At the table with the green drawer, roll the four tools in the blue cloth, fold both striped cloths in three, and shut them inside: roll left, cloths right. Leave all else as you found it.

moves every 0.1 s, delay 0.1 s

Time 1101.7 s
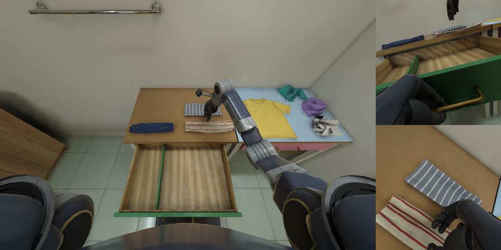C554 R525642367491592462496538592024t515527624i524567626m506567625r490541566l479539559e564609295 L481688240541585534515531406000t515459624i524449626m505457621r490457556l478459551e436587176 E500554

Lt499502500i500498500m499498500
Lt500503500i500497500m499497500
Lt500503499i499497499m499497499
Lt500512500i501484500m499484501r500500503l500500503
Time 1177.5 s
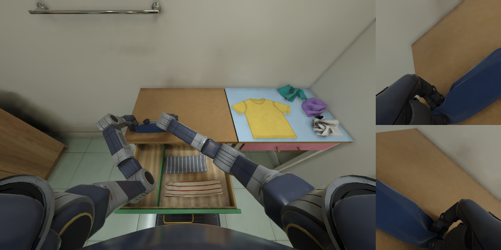C554 R467662363500600501500499600003t515535625i524553626m507555625r490540566l479539560e534612293 L412662361501600501500501400007t516466625i524444626m506445626r490460566l479461559e451626272 E500554

Rt500502499m500495500 Lt499498499i499505499m500506500
Ri499497499m500494500 Li499503499m500507500
Rt500505498m500496499 Lt500492498i498505498m500502498
Rt500511498i498496499m499499499 Lt500487497i498507498m499503498r500500498l500500499
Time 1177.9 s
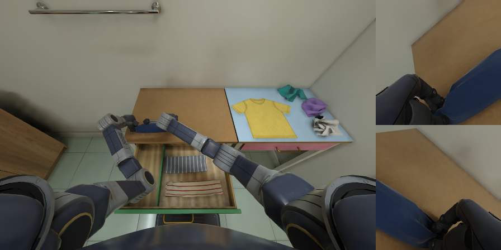C554 R467661363500600501499499600001t515534625i525551626m507550626r490540566l479539560e534612292 L412661361501600501500501400004t515468625i524447626m507450626r490460566l479461559e451626272 E500554

Rt500515496i498494498m499498498r500500497l500500497 Lt501482495i498509497m499504497r500500497l500500497
Rt501517495i497492497m499496497l501500497 Lt501483495m499505497r500500497
Rt501517495m499494497r500500497 Lr500500497l501499497
Rr500500497l501501498 Lr500500497
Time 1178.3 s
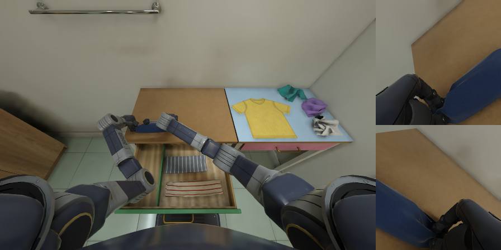C555 R471664362500600501500499600000t515537625i524551626m506551625r490540563l479539557e538615292 L416664360501600501500501400001t516465625i524448626m506449625r490460563l479461557e455628272 E500554

Rl501500498 Lr500500497l501499498
Ri498491497r500500497l500500498 Lr500500497l500500498
Rr500500497l500500498 Lr500500497l500500498
Rl500500498 Ll500500498
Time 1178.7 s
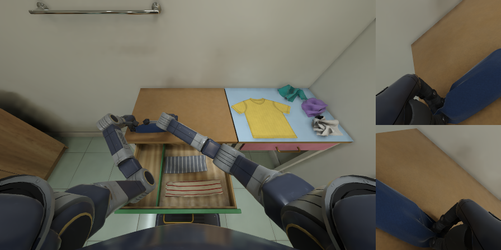C555 R471664362500600501500499600000t515537626i524551626m505550625r490540560l479540555e538615292 L416664360501600500500500400001t516465625i524448626m506449625r490460560l479460554e455628272 E500554

Rr500501498l500501498 Lr500499498l500499498
Rl500501498
Rr499501498 Lr499499498l500499499
Rr499501499l500501499 Lr499499499
hold
Rr500502499l500501499 Lr500498499
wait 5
R502503499 L500504498
R502502499 L500502498
R502500499 L500500498
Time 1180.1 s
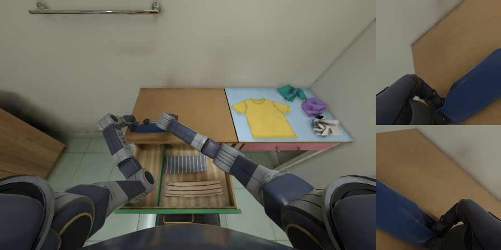C555 R471664362500600501500499600000t515537626i524550626m505550625r490543556l478542551e538615292 L416664360501600500500500400001t516465625i524448626m506449625r490457556l478458551e455628272 E500554

R502497499 L500498498
R502495499 L500495498
R502492499 L500492498
R501491499 L500490499
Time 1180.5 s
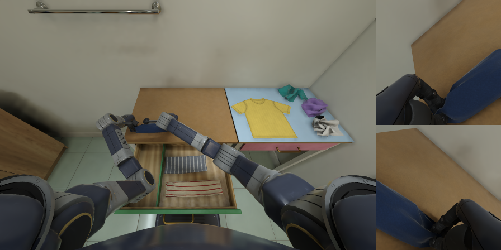C554 R468660362500600500500500600000t515538625i524550626m505549625r490543556l478542551e534612292 L412661360501600500500500400001t516464625i524448626m506449625r490457556l478458551e451626272 E500554

R501490499e501496505 L500490499
R501490499 L501490499
R500490499 L502489500
R500489499 L501488500
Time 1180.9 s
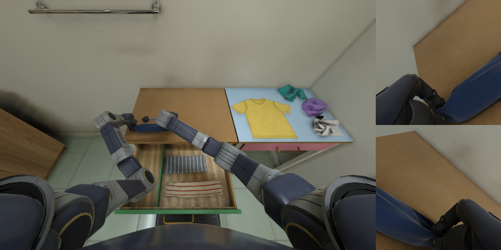C554 R468656362500600500500500600000t515538625i524550626m505549625r490543556l478542551e535611293 L412657360501600500500500400000t516464625i524449626m506449625r490457556l478458551e451625273 E500554

R500489499 L501489499
R500490499 L501490499
R500490499 L501491499
R501493499 L501493499
